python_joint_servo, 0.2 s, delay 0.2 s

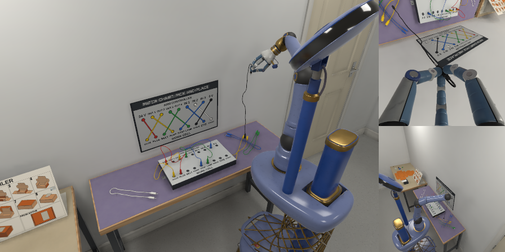R joints 85 5 47 78 41 91 -78, 464 -118 576, 50 50 -71, 50 50 71, 7, tips 0 -9 144, 12 5 146, -12 5 146. Torso joints 593. Base. Camera -480 987 1157, 69 -45 -57, -58 -81 -6
arm.servo_j([1.477, 0.079, 0.826, 1.359, 0.718, 1.592, -1.367])
arm.gripper.move(0.007)
arm.move_thumb(0.000, -0.009, 0.144)
arm.move_index(0.012, 0.005, 0.146)
arm.move_middle(-0.012, 0.005, 0.146)
torso.move(0.593)
base.move(0.000, 0.000, 0.000)

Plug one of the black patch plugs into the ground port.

arm.gripper.move(0.000)
arm.move_thumb(0.000, -0.009, 0.143)
arm.move_index(0.005, 0.004, 0.143)
arm.move_middle(-0.004, 0.004, 0.142)
